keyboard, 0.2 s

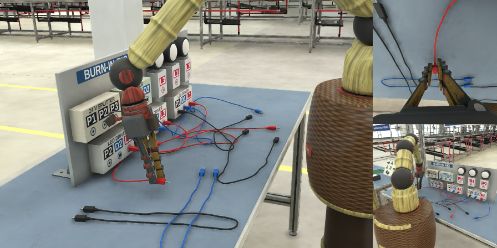R -105 502 977, 19 98 -5, 26 0 97, 14. Camera 558, -1 35 94, 100 4 0

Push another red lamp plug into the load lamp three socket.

> d21 r18 w24 e13 x14
